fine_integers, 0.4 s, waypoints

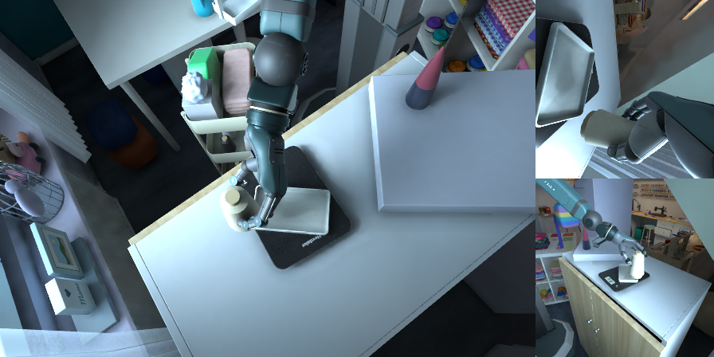R 684 457 1247, 76 -8 -64, 12 99 1, 46, tips 15 17 124, 21 78 126, 4 78 125. Camera 685 659 1760, -11 -38 -92, -83 54 -12
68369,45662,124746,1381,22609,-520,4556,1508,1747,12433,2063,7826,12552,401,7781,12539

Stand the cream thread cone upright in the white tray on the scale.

61109,47989,123972,401,22722,-112,3061,1608,3656,12034,2023,6418,12327,426,7104,12406
